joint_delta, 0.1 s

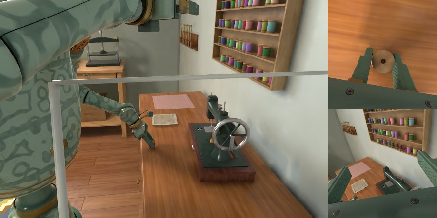R joints 90 24 -73 111 -114 25 11, 414 137 631, 18 98 -7, 98 -17 5, 110. L joints -39 22 21 100 -159 38 -6, 218 493 31, 53 18 -83, 33 -94 1, 32. Torso joints 442. Camera 568 -385 619, -29 88 -39, 95 31 -1

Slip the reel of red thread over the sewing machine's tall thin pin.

R499500500500500499500500 L478515513558477546527469
